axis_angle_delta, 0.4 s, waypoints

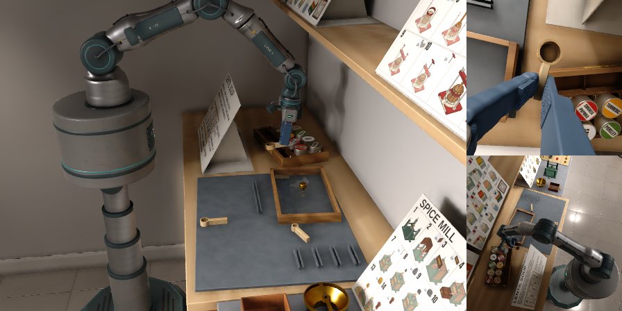R 647 -75 108, -14 4 -99, 16 99 2, 10. Base. Camera 321 -1683 847, 8 90 -43, 99 -10 -4

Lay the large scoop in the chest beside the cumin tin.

position: -0.8 12.2 -0.3; rotation: -0.04 -0.11 -0.99 35.8; gripper: 0.0
base: 0.0 0.0 0.0
